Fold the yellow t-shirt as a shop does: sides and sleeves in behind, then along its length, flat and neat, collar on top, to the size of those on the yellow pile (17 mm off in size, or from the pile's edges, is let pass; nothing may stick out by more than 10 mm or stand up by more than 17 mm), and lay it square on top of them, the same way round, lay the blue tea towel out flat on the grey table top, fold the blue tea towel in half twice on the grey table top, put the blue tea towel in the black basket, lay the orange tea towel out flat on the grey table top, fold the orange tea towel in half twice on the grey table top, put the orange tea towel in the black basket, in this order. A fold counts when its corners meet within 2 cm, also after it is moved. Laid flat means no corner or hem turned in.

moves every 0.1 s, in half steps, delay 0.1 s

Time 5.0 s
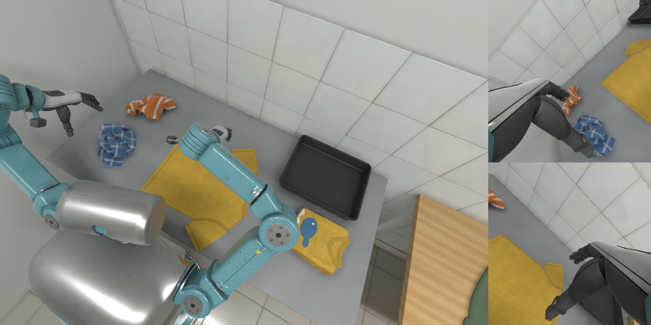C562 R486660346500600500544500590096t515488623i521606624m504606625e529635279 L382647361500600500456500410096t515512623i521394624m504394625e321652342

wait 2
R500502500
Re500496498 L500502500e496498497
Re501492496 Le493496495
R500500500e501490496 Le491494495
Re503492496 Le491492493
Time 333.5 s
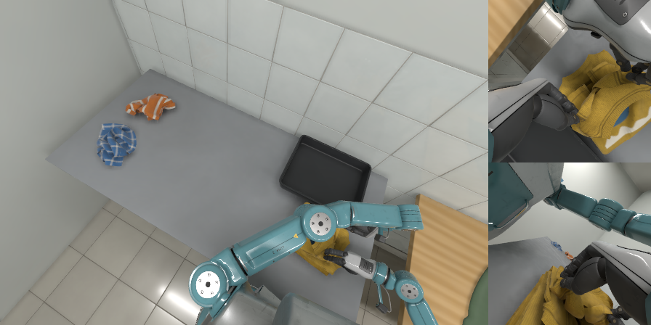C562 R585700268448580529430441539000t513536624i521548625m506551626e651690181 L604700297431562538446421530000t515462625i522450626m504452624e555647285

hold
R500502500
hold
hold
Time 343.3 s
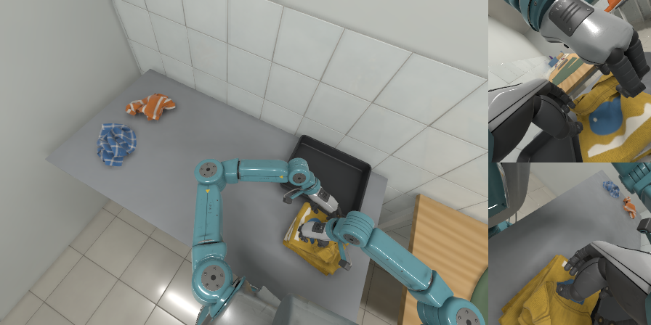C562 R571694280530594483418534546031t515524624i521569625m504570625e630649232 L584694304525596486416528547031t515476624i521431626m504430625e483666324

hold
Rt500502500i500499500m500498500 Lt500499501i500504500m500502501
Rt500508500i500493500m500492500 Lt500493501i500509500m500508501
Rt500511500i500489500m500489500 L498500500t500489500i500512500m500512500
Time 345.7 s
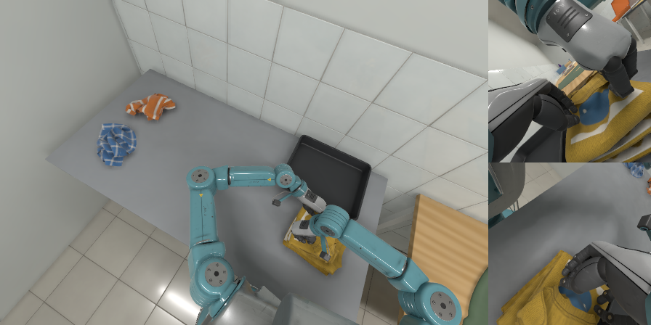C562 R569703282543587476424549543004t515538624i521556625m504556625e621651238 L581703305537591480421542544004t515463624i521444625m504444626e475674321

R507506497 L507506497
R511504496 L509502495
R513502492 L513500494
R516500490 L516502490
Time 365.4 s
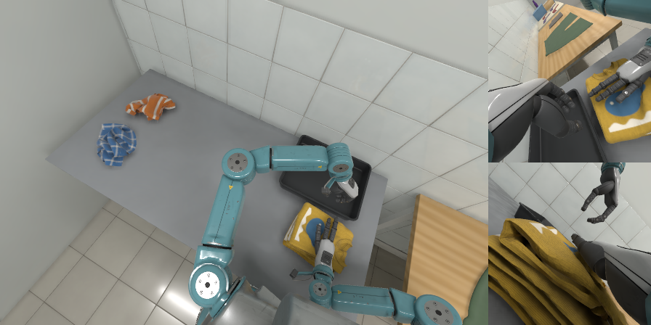C562 R588720284523586546539448577028t555604574i527640601m505654602e634667228 L590682316486599504405486528027t515474624i521432625m504432626e505643322

R500512500e503524490
R500510500e501522490
R500512500e501524490
R500512500e503524492
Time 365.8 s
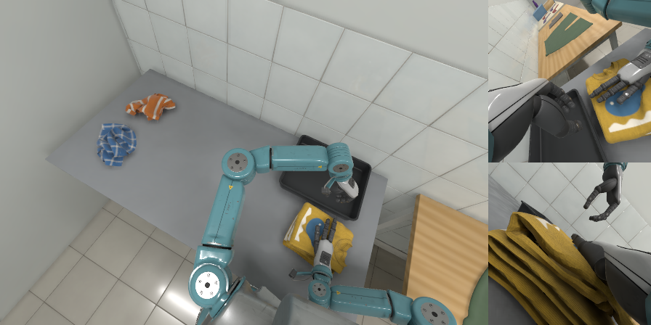C562 R588723284523586546539448577028t555604574i527640601m505654602e635671226 L590682316486599504405486528027t515474624i521432625m504432626e505643322

R500512500e501522492
R500510500e501520490
R500510500e501522490
R500510500e501522490
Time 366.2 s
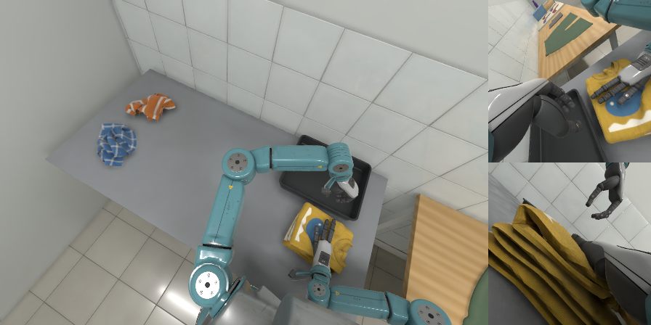C562 R588725284523586546539449577028t555604574i527640601m505654602e635676224 L590682316486599504405486528027t515474624i521432625m504432626e505643322

R502512500e499518492
R500512500
R500512500t500500501i500499500
R500512500i500503496e499516494
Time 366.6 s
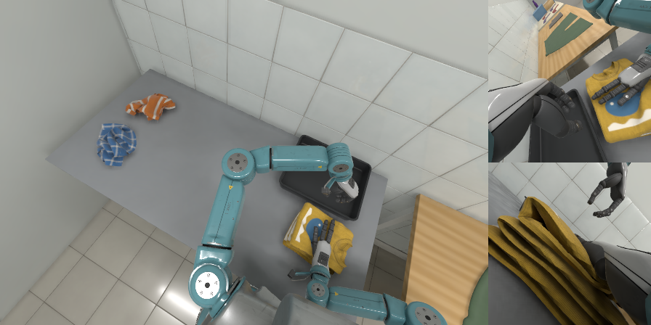C562 R588727284523586546539448577028t555604574i527641601m505654602e635680223 L590682316486599504405486528027t515474624i521432625m504432626e505643322

R500512500i500504494e499522490
R500514500i501505492e500524488
R502512500t501500500i500501497e499518492
R502512498i501501496m499499501
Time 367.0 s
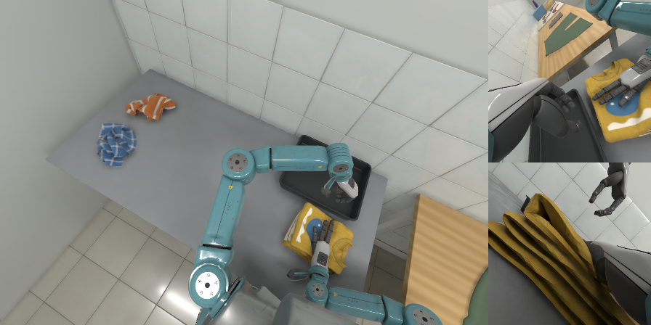C562 R588729284523586547539448576029t556604574i526642599m505654601e635683221 L590682316486599504405486528027t515474624i521432625m504432626e505643322

Rt501499500i501501496
Rt499500500i501503493
Ri501503494
Rt500500501i500499502
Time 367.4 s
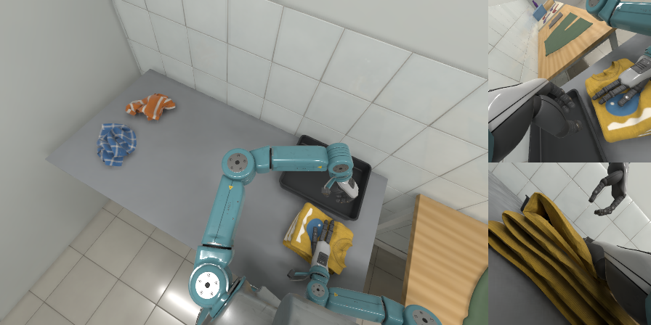C562 R588729284522586546539449576029t555604574i527643595m504653602e636684221 L590682316486599504405486528027t515474624i521432625m504432626e505644322

Ri500498504
Rt501499501m500499501
Ri499498503
Ri500500501
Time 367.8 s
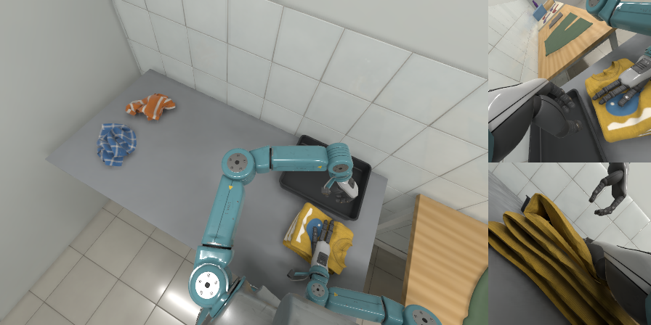C562 R588729284522586546539449576029t555604574i527643597m504653602e636684221 L590682316486599504405486528027t515474624i521432625m504432626e505644322

hold
hold
Rm501500500
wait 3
Ri500501500
hold
Ri499500500
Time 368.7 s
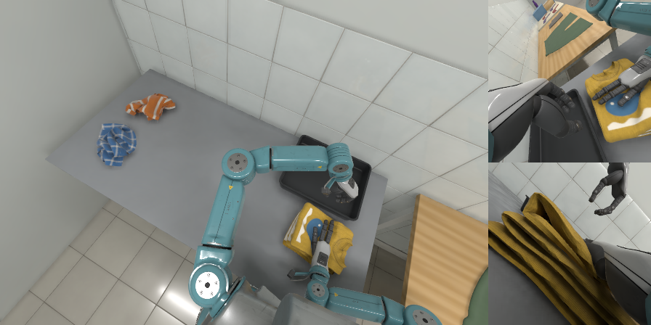C562 R588729284522586546539449576030t555604574i527644596m505653602e636684220 L590682316486599504405486528027t515474624i521432625m504432626e505644322

Rm499500501
Rt502499500
hold
hold
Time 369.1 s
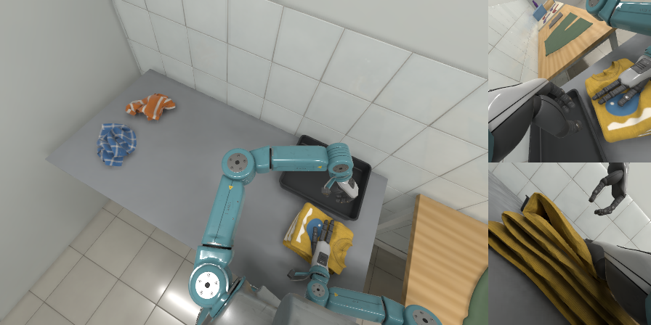C562 R588729284522586546539449576030t555604574i526644597m504654602e636684220 L590682316486599504405486528027t515474624i521432625m504432626e505644322

Rm500499501
hold
Ri501500500m500499500
hold
Rt501499501
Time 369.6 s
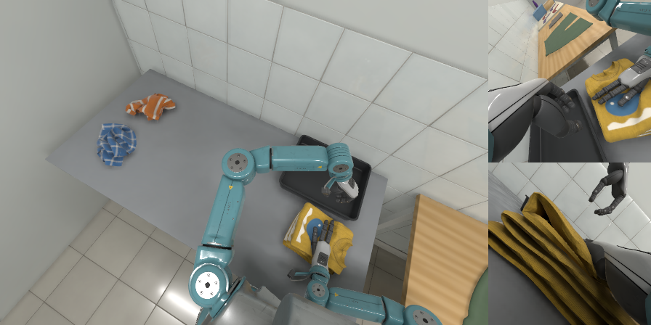C562 R588729284522586546539449576030t556604574i527644597m504653602e636684220 L590682316486599504405486528027t515474624i521432625m504432626e505644322

Rm500500499
hold
R500506500t500499500
R500500500t499500500m500500501
R500484500499500496500t499500500m500499502
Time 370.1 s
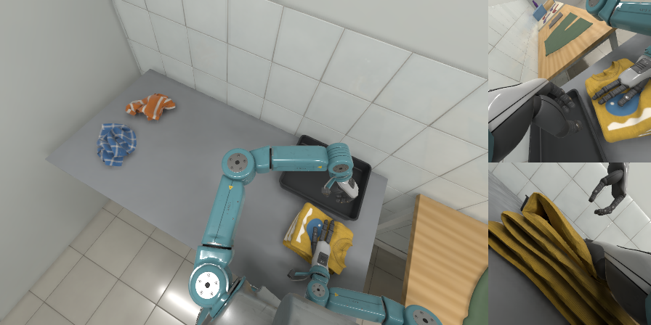C562 R588729284522586546539449577030t555604574i527644596m504653601e636684220 L590682316486599504405486528027t515474624i521432625m504432626e505644322

R500466500t497501500m500499501
R500450500499498496500t496502500m500500501e505470507
R502442498496498497500t499501500e509462505
R505444491492498503500t502500500e514462498
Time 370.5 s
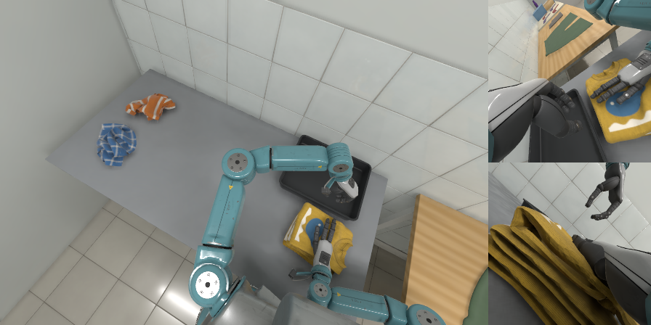C562 R588723284523586545538449577029t552604574i527644597m504653602e636681221 L590682316486599504405486528027t515474624i521432625m504432626e505643322

R509452481485498508500t504499500m500500499e522466489
R513456468480498509500m500502498e527468480
R519460456480498509500m500501499e530470472
R523462453480498509500m500499500e534470463
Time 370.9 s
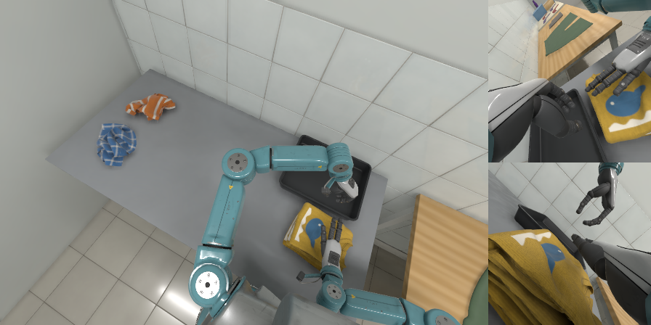C562 R590712280519591537538459583030t555604574i527644597m504654602e641673219 L590682316486599504405486528027t515474624i521432625m504432626e505643322

R527466453480498509500m500499501e534468459
R530466460480498509500m500499501
R533466468478498509500
R535464479478498509500
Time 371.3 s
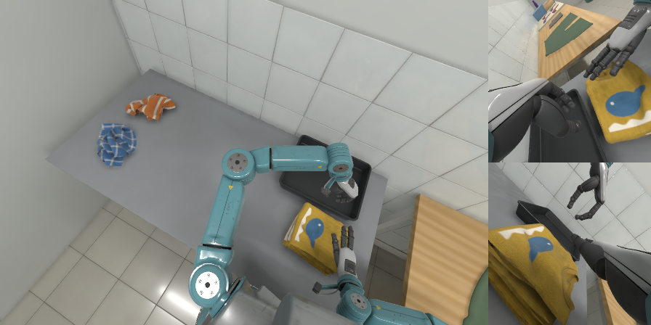C562 R595704269512596524539474588030t556604574i527644597m504654601e648667210 L590682316486599504405486528027t515474624i521432625m504432626e505644322

R534464487476496509500
R538464491474496510500
R539464496476498511500
R540466500476498511500
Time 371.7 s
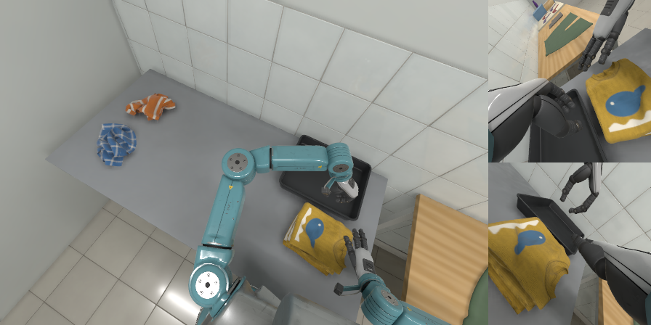C562 R602697265505600507538492592030t556604574i527644597m504653602e653659201 L590682316486599504405486528027t515474624i521432625m504432626e505644322

R542466504476496511500
R540470506478496509500
R534476505483498508500
R523482505489500504500
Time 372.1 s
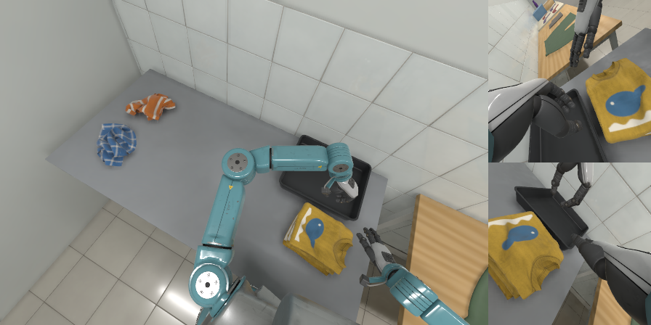C562 R611690265497599490536511593030t556604574i527644597m504653602e655654197 L590682316486599504405486528027t515474624i521432625m504432626e505644322

R514490504494500501500
R508496503
R502500500498500500500
hold
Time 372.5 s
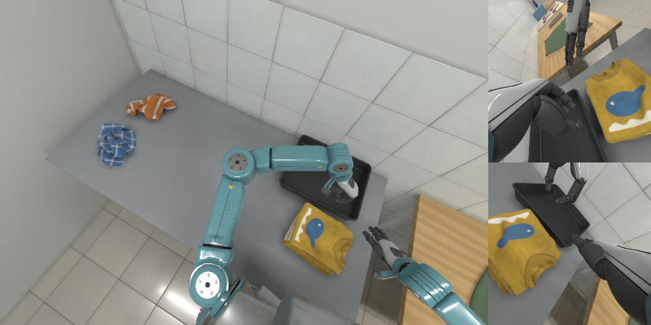C562 R614687266495599484535517592030t556604574i527644597m504653602e655653197 L590682316486599504405486528027t515474624i521432625m504432626e505644322

R500500500
hold
R496504501502500500500
R492510503506500499500
R483522506513500494500e500506500
